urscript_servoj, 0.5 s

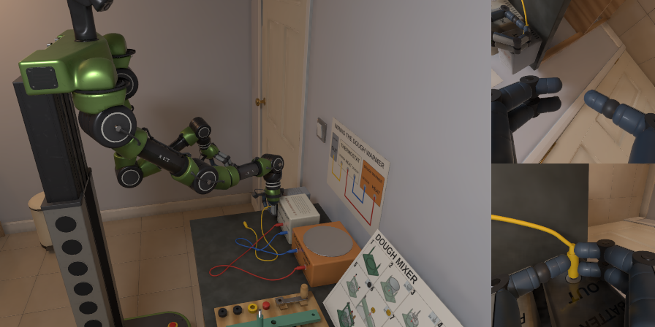R joints -28 40 45 -13 -92 -65, 616 97 893, -2 43 -90, -5 90 43, 4, tips 0 -11 126, 12 10 130, -12 11 130. L joints 11 -9 130 -14 -106 -63, 470 273 1007, 59 -26 -76, -41 72 -56, 23, tips 0 20 129, 12 -20 131, -12 -20 130. Torso joints 710. Base. Camera 238 -1242 1808, 18 87 -45, 98 -21 -1
servoj([-0.4875, 0.7005, 0.7907, -0.2294, -1.5982, -1.1335]) # right
rq_move(247) # right
set_thumb([0.000, -0.011, 0.126]) # right
set_index([0.012, 0.010, 0.130]) # right
set_middle([-0.012, 0.011, 0.130]) # right
servoj([0.1988, -0.1613, 2.2649, -0.2362, -1.8451, -1.1039]) # left
rq_move(209) # left
set_thumb([0.000, 0.020, 0.129]) # left
set_index([0.012, -0.020, 0.131]) # left
set_middle([-0.012, -0.020, 0.130]) # left
set_torso([0.710])
set_base([0.000, 0.000, 0.0000])

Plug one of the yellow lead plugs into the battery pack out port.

servoj([-0.4757, 0.7576, 0.6906, -0.2304, -1.5504, -1.1313]) # right
rq_move(255) # right
set_thumb([0.000, -0.003, 0.121]) # right
set_index([0.012, 0.002, 0.126]) # right
set_middle([-0.012, 0.003, 0.126]) # right
servoj([0.1972, -0.1544, 2.2555, -0.2369, -1.8458, -1.1028]) # left
set_thumb([0.000, 0.021, 0.129]) # left
set_index([0.012, -0.020, 0.130]) # left
set_base([0.000, 0.000, 0.0001])
